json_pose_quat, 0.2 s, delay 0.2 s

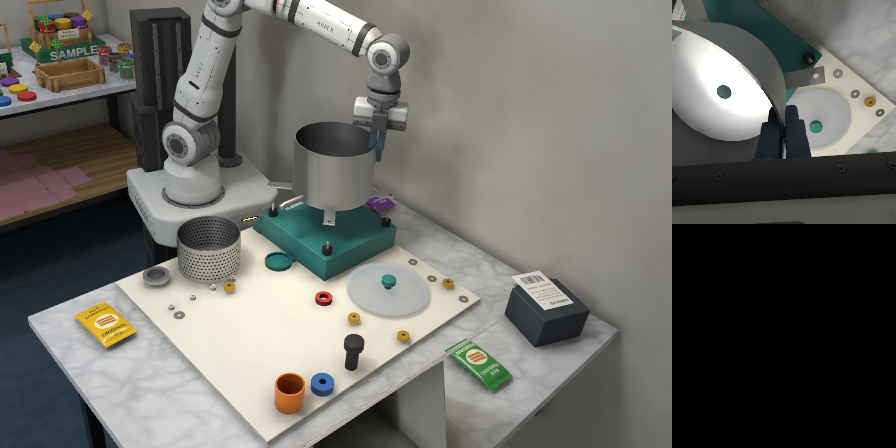R 469 275 261, 0 0 -100, 60 80 0, 4. Base. Camera 1457 -464 872, -70 46 -55, 50 86 9
{"arm": {"position": [0.469, 0.275, 0.261], "rotation": [0.000, 0.319, 0.948, 0.002], "gripper": 0.004}, "base": [0.000, 0.000, 0.000]}

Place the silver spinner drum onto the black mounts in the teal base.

{"arm": {"position": [0.462, 0.283, 0.262], "rotation": [-0.002, 0.314, 0.949, -0.007], "gripper": 0.000}}
